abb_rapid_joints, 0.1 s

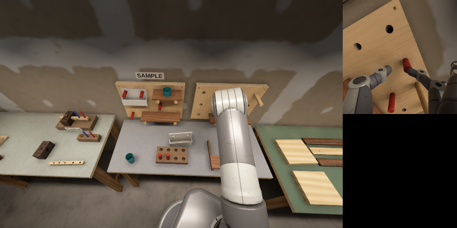R joints -31 61 -23 113 28 -104 82, 752 193 380, 90 42 5, 17 -46 87, 39, tips 0 -34 176, 30 125 157, 0 29 173, -30 118 163. Torso joints 951. Base. Head 28 50. Camera -1 189 1046, 57 30 -76, 47 -88 0
MoveAbsJ [-30.7,60.8,-22.8,112.8,27.7,-103.9,82.5], vmax, fine, tool0;
g_MoveTo 39.1;
Set_thumb [0.0,-33.5,175.6];
Set_index [30.3,124.6,156.9];
Set_middle [0.0,28.8,173.3];
Set_ring [-30.3,118.2,162.7];
Set_torso [950.9];
Set_base [0.0,0.0,0.0];
Set_head [28.0,50.1];

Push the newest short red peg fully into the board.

MoveAbsJ [-31.6,60.9,-24.1,110.7,24.0,-99.1,82.4], vmax, fine, tool0;
g_MoveTo 47.5;
Set_thumb [0.0,-33.7,175.5];
Set_index [30.3,124.7,156.8];
Set_middle [0.0,36.8,183.3];
Set_ring [-30.3,123.2,158.7];
